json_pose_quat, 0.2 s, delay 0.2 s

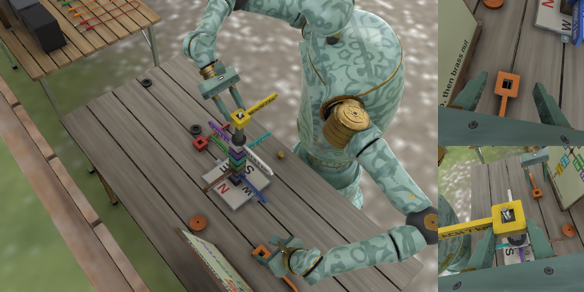R 412 173 1063, -47 57 -67, 77 64 0, 43. L 320 485 801, 42 -49 -77, -75 -66 0, 67. Base. Camera 457 874 1871, 0 -58 -81, -100 1 -1
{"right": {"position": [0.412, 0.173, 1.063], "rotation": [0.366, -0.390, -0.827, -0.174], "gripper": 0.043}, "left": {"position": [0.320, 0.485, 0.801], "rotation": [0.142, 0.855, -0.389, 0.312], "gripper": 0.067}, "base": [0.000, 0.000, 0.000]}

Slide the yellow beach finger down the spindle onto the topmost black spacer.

{"right": {"position": [0.412, 0.174, 0.989], "gripper": 0.033}}
